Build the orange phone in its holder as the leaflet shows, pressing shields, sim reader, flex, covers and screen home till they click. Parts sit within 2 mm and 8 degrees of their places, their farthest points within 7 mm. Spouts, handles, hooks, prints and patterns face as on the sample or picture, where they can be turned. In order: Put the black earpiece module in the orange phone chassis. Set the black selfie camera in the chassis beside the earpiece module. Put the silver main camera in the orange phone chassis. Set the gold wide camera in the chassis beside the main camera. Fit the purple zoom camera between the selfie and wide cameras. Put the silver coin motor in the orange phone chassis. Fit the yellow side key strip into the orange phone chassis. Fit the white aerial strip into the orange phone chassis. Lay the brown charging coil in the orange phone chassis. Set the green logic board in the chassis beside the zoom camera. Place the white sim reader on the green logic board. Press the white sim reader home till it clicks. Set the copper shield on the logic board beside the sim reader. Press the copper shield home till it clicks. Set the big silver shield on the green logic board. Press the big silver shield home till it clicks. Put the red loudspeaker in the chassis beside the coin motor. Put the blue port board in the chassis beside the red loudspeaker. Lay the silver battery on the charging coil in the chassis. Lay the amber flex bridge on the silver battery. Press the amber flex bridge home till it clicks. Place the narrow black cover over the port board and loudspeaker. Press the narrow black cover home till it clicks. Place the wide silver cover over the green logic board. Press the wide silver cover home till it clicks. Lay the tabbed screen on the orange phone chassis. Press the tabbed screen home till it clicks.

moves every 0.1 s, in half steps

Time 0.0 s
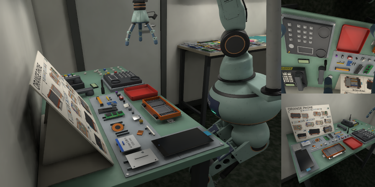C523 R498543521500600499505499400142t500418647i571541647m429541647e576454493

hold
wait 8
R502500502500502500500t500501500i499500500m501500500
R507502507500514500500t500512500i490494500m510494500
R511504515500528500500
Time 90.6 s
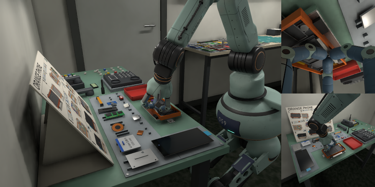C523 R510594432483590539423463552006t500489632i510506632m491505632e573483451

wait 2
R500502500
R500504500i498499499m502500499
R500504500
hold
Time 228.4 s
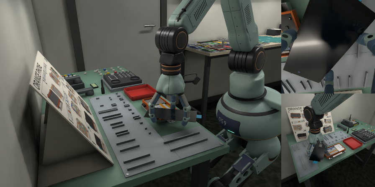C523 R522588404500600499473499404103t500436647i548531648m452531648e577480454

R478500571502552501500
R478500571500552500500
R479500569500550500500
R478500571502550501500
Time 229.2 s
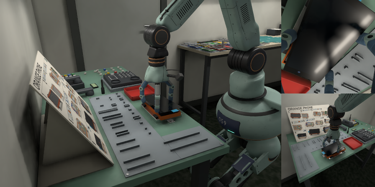C523 R513589435500600499411499454103t500436647i548531648m452531648e579477463

R496512514500524500500
R500504504
R500500500502500501500
hold
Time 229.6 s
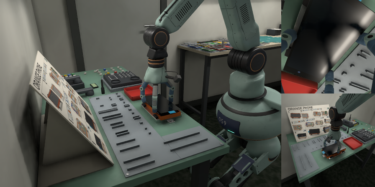C523 R512591436499600499408499461103t500436647i548531648m452531648e578477463

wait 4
R501500498
hold
hold
hold
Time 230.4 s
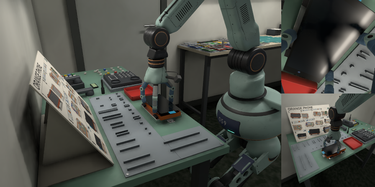C523 R512591436499600499408499461103t500436647i548531648m452531648e578477463

R500502500501500498500
R500506500502500497500
R501510498
R501508498501500498500
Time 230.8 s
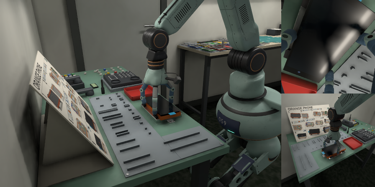C523 R512592436501600500408501461103t500436647i548531648m452531648e577478463

R500504500
hold
hold
hold
R502502501502500497500
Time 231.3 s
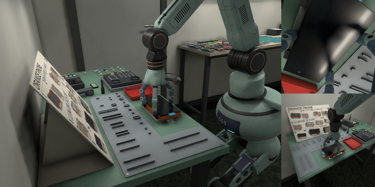C523 R512592436501600501408501461102t500436647i548531648m453531648e576478462

R502502501501500494500
hold
R502500501501500498500
hold
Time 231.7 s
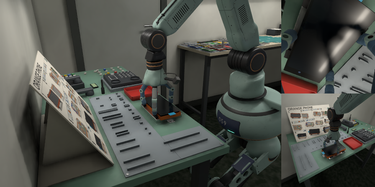C523 R512592436504600501408504461102t500437647i548532648m453532648e575479462

hold
R502504501
hold
R502504501
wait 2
R503506499
R504506500
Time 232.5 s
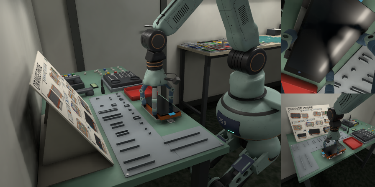C523 R512592436503600501408503461102t500437647i548532647m453532648e575479462

hold
hold
Rt500512500i494492499m507491499
R502506501
hold
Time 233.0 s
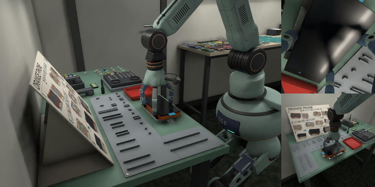C523 R513593436503600501408503461102t500438646i547532647m453532647e575479462

Rt500509500i497493500m503493500
Rt500507501i499495501m501495501
Rt500506501i501495501m499495501
R503504502t500505501i502496501m498496501
R503504502499500502500t500505500m498496500
R503502502498500503500i502496500m498496500
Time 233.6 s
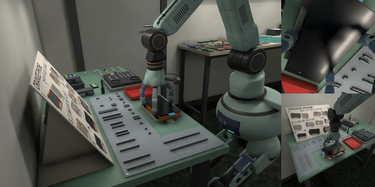C523 R513593436503600501408503461103t500437647i548533647m452533647e576479462

Rt500504500i502496500m497496500
Ri502496500
Ri502496500m498496500
Rm498496500
Ri502497500m498497500
Rt500500501i505499501m495499501
Rt500494501i510502501m490502501
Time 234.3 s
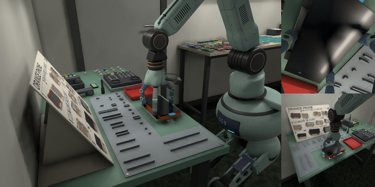C523 R513593436502600500408502461105t500437646i550534646m451534647e576478462

Rt500490500i512503500m487504500
Ri511502499m489502499
Ri508501499m492501499
Rt500498500i503500500m497500500
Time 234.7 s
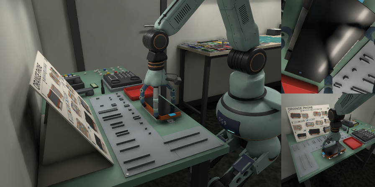C523 R513593436502600500408502461130t500428647i564537647m437537647e576478462

hold
Ri499500500m501500500
hold
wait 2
R498488499
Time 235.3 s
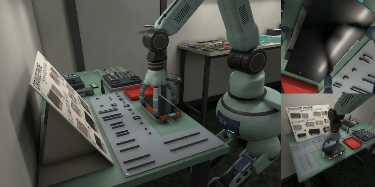C523 R513593436502600500408502461131t500426647i564537647m436537647e576478462

R500478500
R515480507501500503500
R529490513
R539496517
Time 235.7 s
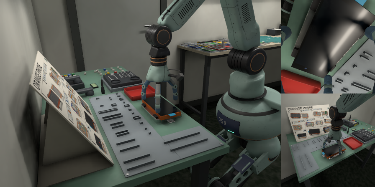C523 R516589437500600500408500461131t500426647i564537647m436537647e581476464

R542500519
R537504516
R529508513
R516510508
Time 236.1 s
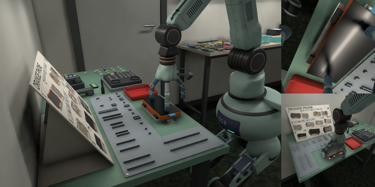C523 R524590441500600501408500461131t500426647i564537647m436537647e587474467

R505508503
R502510501
R500514500
R500516500i499499501
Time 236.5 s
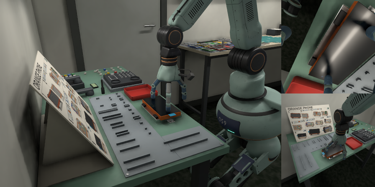C523 R525591441499600500408499461132t500426647i564538646m436537646e587473467

R501520498
R501522498502500497500m501499500
R500524500i498498502
R500528500m503498501
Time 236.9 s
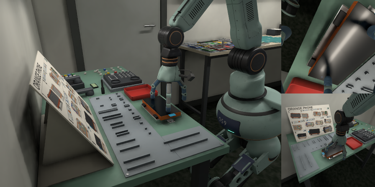C523 R525591441498600499408498461134t500426647i566538646m434538645e587473467

R502530501
Ri493496502m504498502
Rm504498503
Ri490494503m505498503
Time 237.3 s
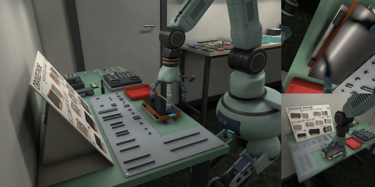C523 R525592441496600499408496461137t500426647i569540644m434538645e588473467

Ri489494504
R500524500i488493504m506498503
R499510502i487492505
R501492503i486492505m507497503
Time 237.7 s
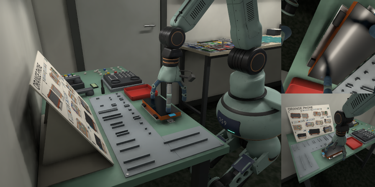C523 R525591441497600499408497461136t500426647i568539645m434537646e588473467

R503478502i486492505
R505468503i492496502m502499501
R510454504i504503499m498501499
R513442506i507505497m497502498
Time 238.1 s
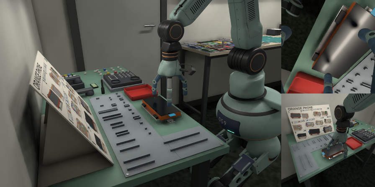C523 R526586442500600500408500461122t500427647i555532649m440535648e592472469

R513436506i507504498
R511440505m498501499
R510454504i502501499
R505468503
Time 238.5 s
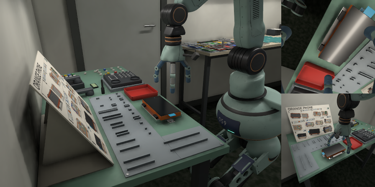C523 R529572443500600500408500461130t500426647i563536647m437537647e600470473

R503484502
R502496501
hold
hold
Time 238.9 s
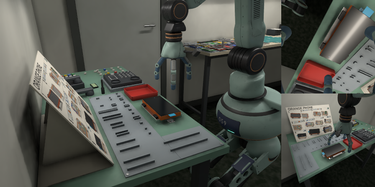C523 R529569443500600500408500461131t500426647i563537646m437537647e602470473

hold
hold
hold
hold
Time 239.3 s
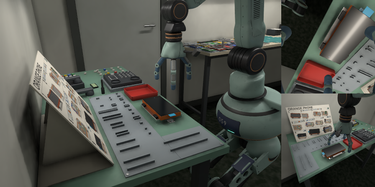C523 R529569443500600500408500461131t500426647i563537646m437537647e601470473

hold
hold
hold
hold
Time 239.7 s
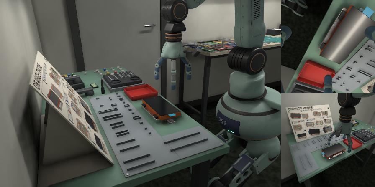C523 R529569443500600500408500461131t500426647i563537646m437537647e601470473

done
